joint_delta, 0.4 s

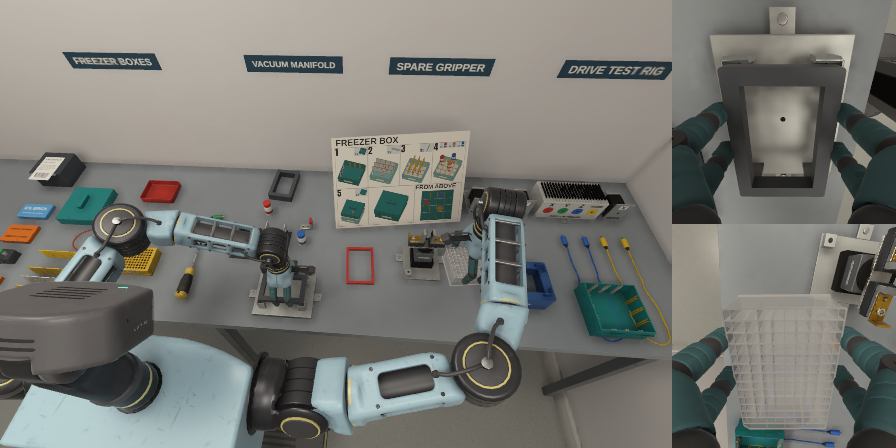R joints -21 103 23 77 -79 94 163, 419 -573 210, 0 0 -100, 99 15 0, 78, tips 19 -47 131, 19 47 131, -19 47 131, -19 -47 131. L joints 98 -6 -108 85 -80 72 -92, 380 -109 64, 0 0 -100, -100 0 0, 80, tips 19 46 131, 19 -50 131, -19 -49 131, -19 47 131. Torso joints 706. Base. Camera -9 -311 943, 57 8 -82, 9 -100 -3

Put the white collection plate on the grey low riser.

R501500500500499500500485t500512500i500480500m500480500r500519500 L475491478489481478502485t500487500i500524500m500523500r500479499
